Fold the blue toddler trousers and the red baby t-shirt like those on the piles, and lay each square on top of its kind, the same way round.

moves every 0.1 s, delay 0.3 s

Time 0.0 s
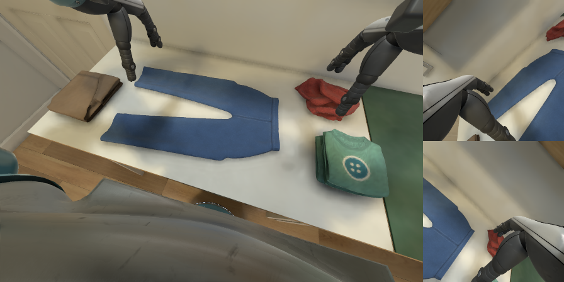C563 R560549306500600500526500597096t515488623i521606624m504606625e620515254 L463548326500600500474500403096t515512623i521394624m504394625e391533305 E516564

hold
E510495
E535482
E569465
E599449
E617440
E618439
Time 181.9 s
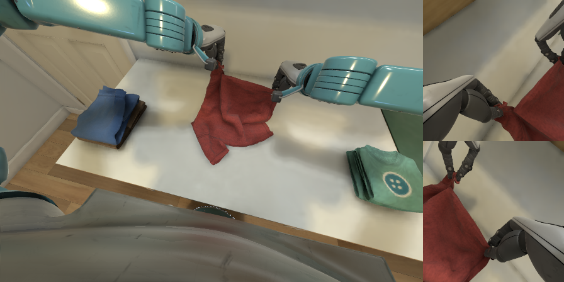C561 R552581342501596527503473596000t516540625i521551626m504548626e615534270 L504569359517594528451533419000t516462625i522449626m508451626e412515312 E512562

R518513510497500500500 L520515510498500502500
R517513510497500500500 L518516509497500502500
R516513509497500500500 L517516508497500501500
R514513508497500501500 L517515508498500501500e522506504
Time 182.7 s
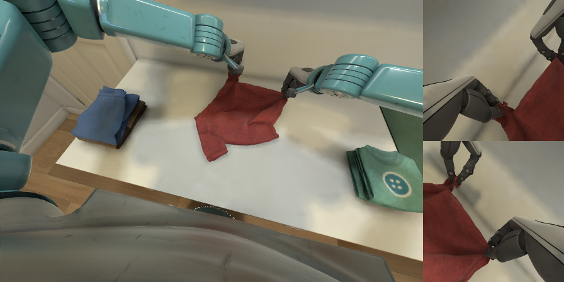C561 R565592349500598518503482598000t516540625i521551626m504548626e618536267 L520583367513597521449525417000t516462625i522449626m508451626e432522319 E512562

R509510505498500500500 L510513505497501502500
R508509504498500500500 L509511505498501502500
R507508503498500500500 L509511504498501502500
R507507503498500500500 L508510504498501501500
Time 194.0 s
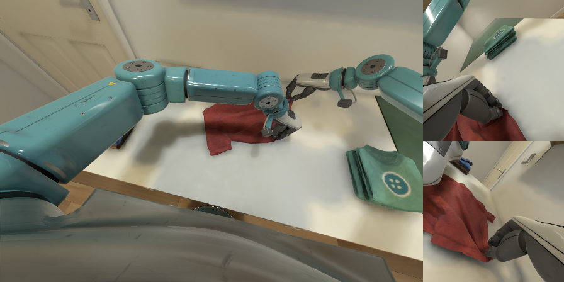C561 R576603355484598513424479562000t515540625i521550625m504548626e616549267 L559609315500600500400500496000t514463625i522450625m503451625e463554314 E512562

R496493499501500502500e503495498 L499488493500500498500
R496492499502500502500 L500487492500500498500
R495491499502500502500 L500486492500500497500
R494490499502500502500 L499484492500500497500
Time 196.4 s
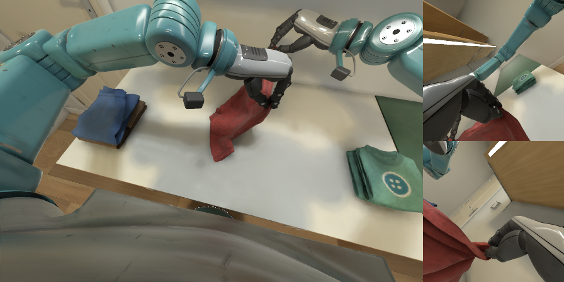C561 R542556358448574543443433547000t515540625i521550625m504548626e617544267 L531556307546589503411546496000t514463625i522450625m503451625e418544316 E512562

R476479504505500505500 L475479504500501493500e471493485
R476480503504500505500 L476480504500500494500
R478481503503500504500 L477481504500500495500
R480482503503500503500 L479482504500500495500
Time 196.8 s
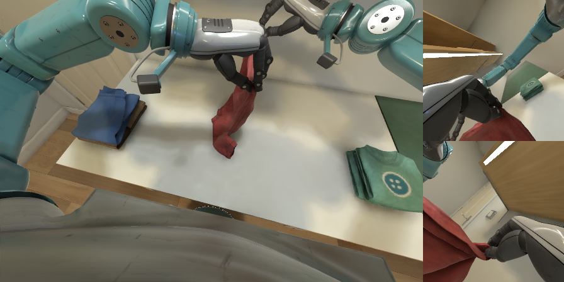C561 R530546360442567547449425543000t515540625i521550625m504548626e614541271 L519546308556583503417556496000t514463625i522450625m503451625e404542310 E512562

R482484504503500503500 L481483504500500495500
R483485504503500504500 L483484504500500496500
R485485503503500504500 L484485504500500497500
R487486503503500503500 L486487503500500497500
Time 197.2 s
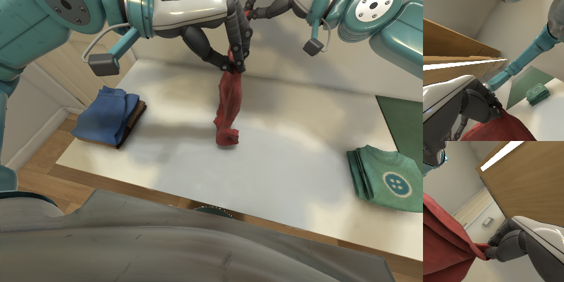C561 R522538361439561550453421539000t515540625i521550625m504548626e609536276 L510538309562578503422562497000t514462625i522450625m503451625e393540303 E512562

R488488503502500502500 L487489502500500497500
R488490502502500502500 L489490502500500497500
R489490502502500502500 L490490502
R491491502502500502500 L491491502500501498500
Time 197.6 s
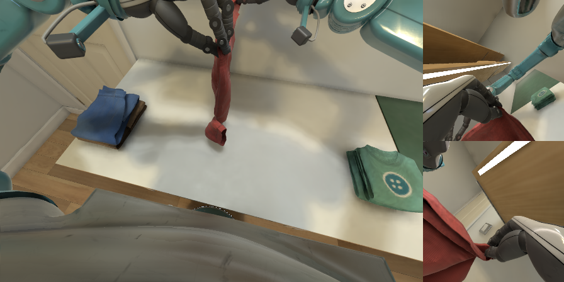C561 R514530363436555553457417535000t515540625i521550625m504548626e606533279 L503530311567574503426567497000t514462625i522450625m503451625e388540299 E512562

R492492502 L491492502
R493493502501500502500 L492493502500500499500
R493493501501500502500 L493492501500499499500
R495495501501500501500 L495495501500500499500
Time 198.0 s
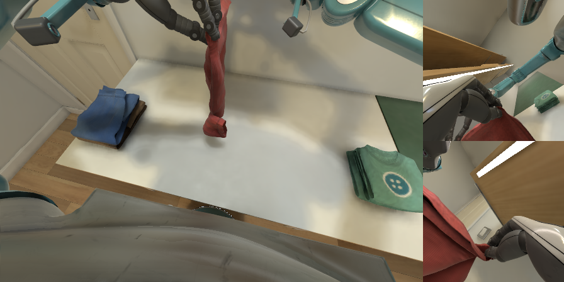C561 R509526364434552554460415533000t515540625i521550625m504548626e602531282 L498526312569572503428569497000t514462625i522451625m503451625e385540296 E512562

L497497501500500499500
R499500500
hold
hold
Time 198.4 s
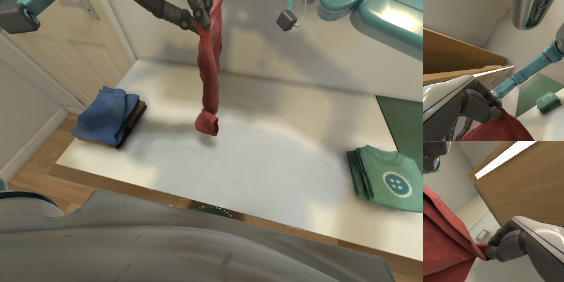C561 R506523364433550555461413532000t515540625i521550625m504548626e600530283 L495523312570571503429570497000t514462625i522451625m503451625e384540295 E512562

hold
hold
hold
hold
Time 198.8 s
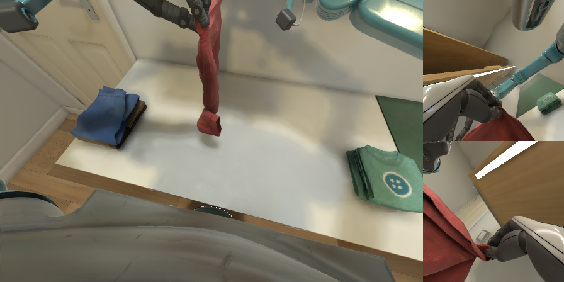C561 R506523364433550555461414532000t515540625i521550625m504548626e600529283 L495523313571571503429571497000t514462625i522451625m503451625e384540294 E512562

hold
hold
hold
hold
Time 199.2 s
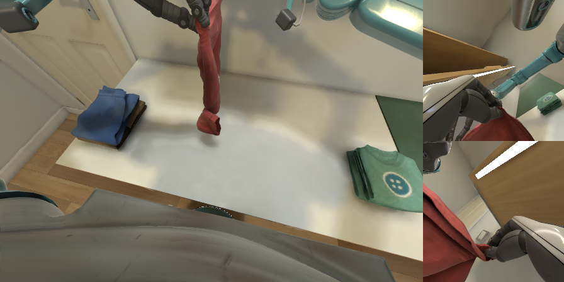C561 R506523364433550555461414532000t515540625i521550625m504548626e600529283 L495523313571571503429571497000t514462625i522451625m503451625e384540294 E512562

hold
hold
hold
hold
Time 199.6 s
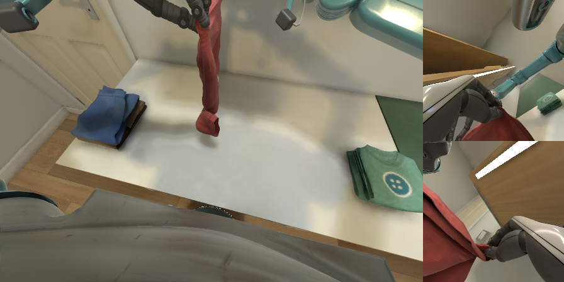C561 R506523364433550555461414532000t515540625i521550625m504548626e600529283 L495523313571571503429571497000t514462625i522451625m503451625e384540294 E512562

hold
hold
hold
hold
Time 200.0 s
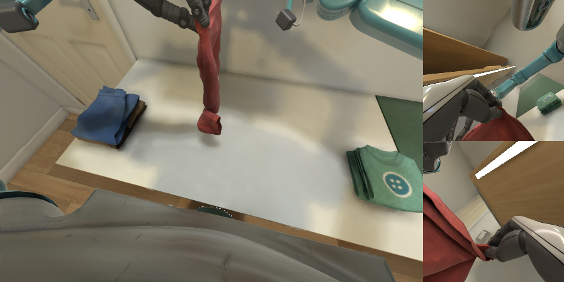C561 R506523364433550555461414532000t515540625i521550625m504548626e600529283 L495523313571571503429571497000t514462625i522451625m503451625e384540294 E512562

hold
hold
hold
hold
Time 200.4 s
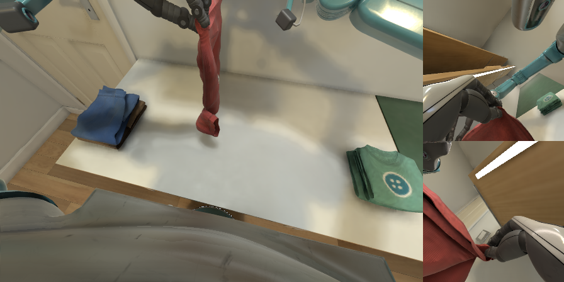C561 R506523364433550555461414532000t515540625i521550625m504548626e600529283 L495523313571571503429571497000t514462625i522451625m503451625e384540294 E512562

hold
hold
hold
hold
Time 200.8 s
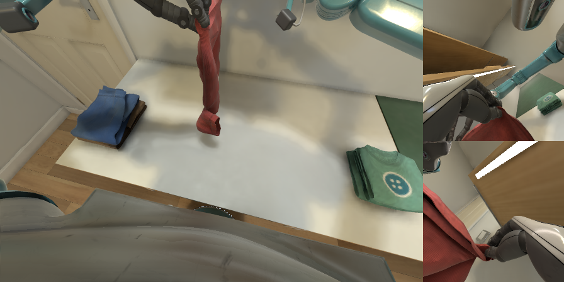C561 R506523364433550555461414532000t515540625i521550625m504548626e600529283 L495523313571571503429571497000t514462625i522451625m503451625e384540294 E512562

R503502500499500499500 L502503499500500501500
R505504500498499497500 L505505498500500502500
R507505500497499496500 L507506498500500502500
R507506500497499496500 L507506498500500502500
R507506499496499496500 L507506498500500502500
R507506499496499496500 L507506497500500502500
R508507500496499495500 L508507497500500503500e503495504
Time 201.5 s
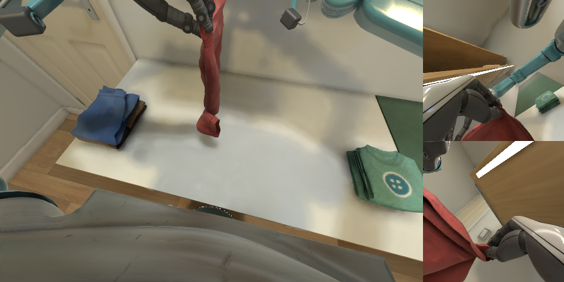C561 R508525364435554553458416534000t515540625i521550625m504548626e601529282 L497525312569572503428569497000t513462625i522451625m503451625e385540296 E512562

R508508500496499495500 L509508497500500503500
R509508499496499495500 L510509497499500503500
R510509499496499495500e504492496 L511510497499500503500
R511510499496500495500e504492496 L512511497500500503500
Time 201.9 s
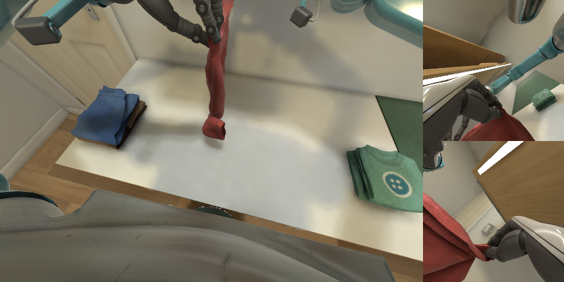C561 R511528364438561549452421538000t515540625i521550625m504548626e603528281 L500528311567575503425567497000t513462625i522451625m503451625e387539298 E512562

R512511498496500494500 L512511497500500504500
R514513498496500494500 L513512496500500504500
R515513498496500495500 L515513496500500504500
R515514498496500495500 L517515496500500504500
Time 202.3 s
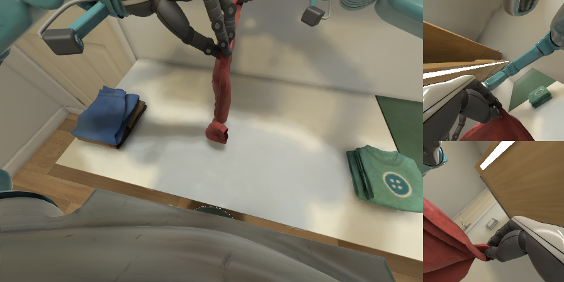C561 R515532363442568544446427542000t515540625i521550625m504548626e604525280 L504532310563578503423563496000t513462625i522451625m503451625e390538301 E512562

R516515498496500495500 L517516496500500505500
R518516497496501495500 L518516496500500505500
R519517497496501495500 L519517496500500505500
R519518497496501495500 L520518495500500505500
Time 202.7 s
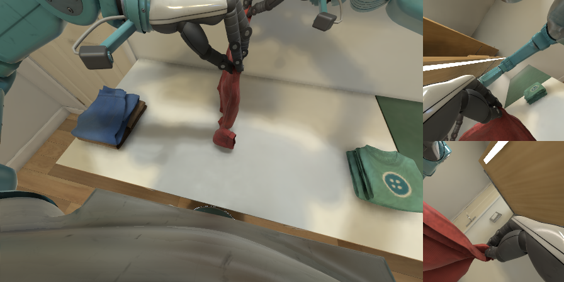C561 R522538362447575540441434546000t515540625i521550625m504548626e607525278 L511538309558581502419558497000t514462625i522451625m503451625e396538305 E512562

R520519497496502495500e508498492 L521519495500499505500
R521520496496502495500e509497490 L522519495500499505500
R521520496496502495500 L523520495500500506500
R522521496496502495500 L524521494500500506500
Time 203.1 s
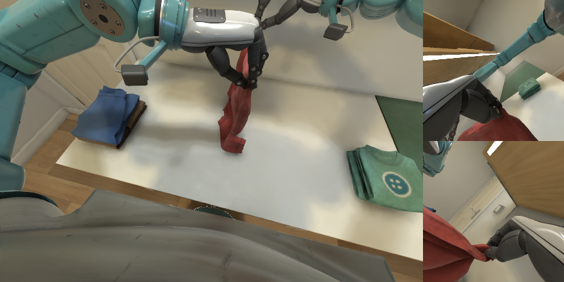C561 R530545361453581536437441550000t515540625i521551625m504548626e610526275 L518545307552585502415552497000t513462625i522451625m503451625e404539311 E512562

R522522496496503495500 L524522495500500506500
R523522496496503495500 L524522495500500506500
R522522495496503494500 L523523495500500506500e529502507
R522523495495504495500 L523524495500500506500
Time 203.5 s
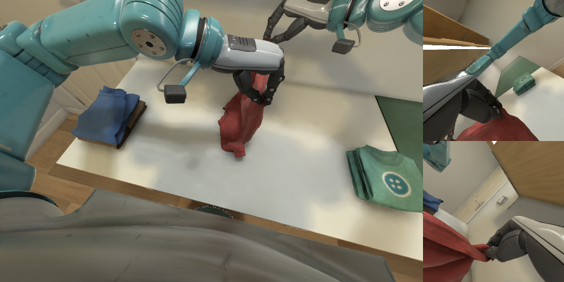C561 R539554359460586533435449555000t515540625i521551625m504548626e614526271 L528554305545589502411545496000t513462625i522451625m503451625e416541316 E512562

R522523496495505495500 L523523495500500506500
R521524496495506495500 L523523495500500506500
R521523496496507495500e504492493 L523523495500500506500
R521523496496508496500 L522523495499500506500
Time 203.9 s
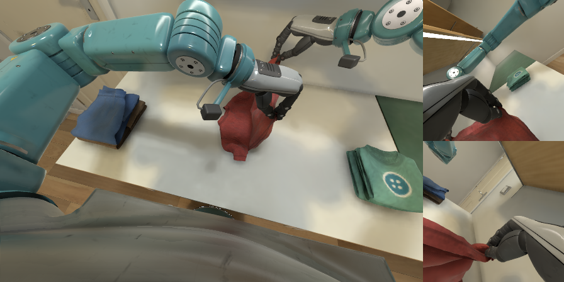C561 R549564357468590529434457562000t515540625i521551625m504548626e617527268 L538564303537593502407537496000t513462625i522451625m503451625e428542319 E512562

R520522496495508496500 L521522496500499506500
R519522496495508496500 L521522496500499506500
R519521497496508496500 L521521495500500506500
R518520497496508497500 L520520496500500506500
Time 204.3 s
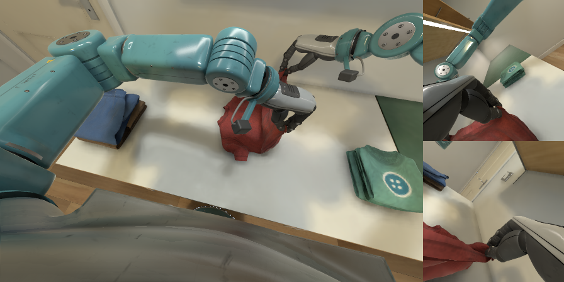C561 R558574355477594526438465571000t515540625i521551625m504548626e619525265 L547574301528596501404528496000t514462625i522451625m503451625e441545319 E512562

R518519496495508497500 L519519496500500505500
R517517497496508497500 L518518496500500504500
R516516497496508497500e500497499 L517516496500500504500
R515516497496507497500e502504498 L516515497500500504500
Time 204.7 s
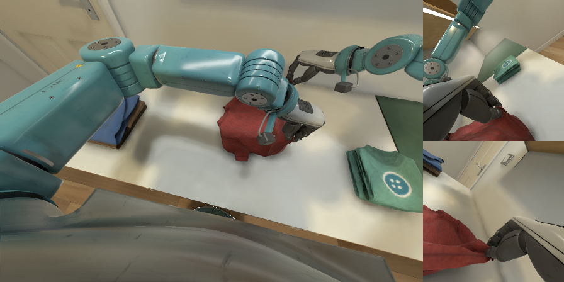C561 R567583353485596522446473580000t515540625i521551625m504548626e619523263 L556583299519598501402519496000t514462625i522451625m503451625e453547318 E512562

R515515498496507498500e502507499 L515515497500500504500
R513514498497508498500e501505500 L514514497500500504500
R512513498497507498500e502505498 L513513497500500503500
R511511498497507499500e502508499 L512511497500500503500
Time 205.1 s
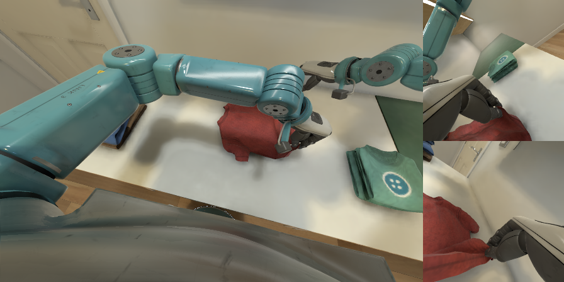C561 R574590352491598517454481587000t515540625i521551625m504548626e620523263 L563590298512599501401512496000t514462625i522451625m503451625e462548315 E512562

R511510498497507499500e502506498 L512510498500500503500
R510510498497506499500e501504499 L511509498500500502500
R509509498498505499500 L509509498500500502500
R508509499498505499500 L508509499500500502500
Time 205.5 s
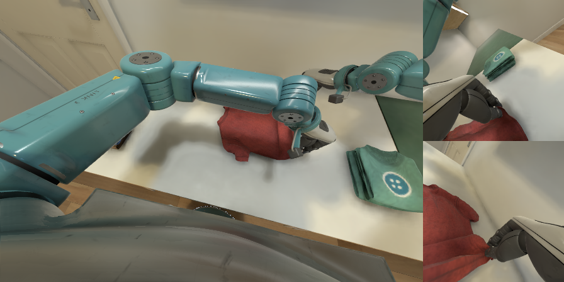C561 R579596351495599513463486592000t515540625i521551625m504548626e621526262 L568596297507600500400507496000t514462625i522451625m503451625e470549312 E512562

R508507499498505499500 L508507499500500502500
R507506499498504499500 L508506498500500502500
R507506499498504499500 L507506498
R506507499498504500500 L507507498500500501500
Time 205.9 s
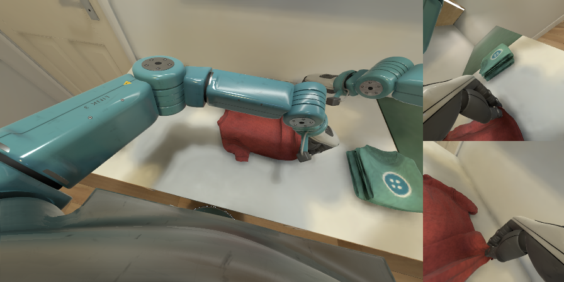C561 R583600350497599510471489595000t515541625i521551625m504548626e621527262 L572600296503600500400503496000t514462625i522451625m503451625e475550310 E512562

R505506499499504500500 L506506499500499502500
R503503499
R501501500
hold
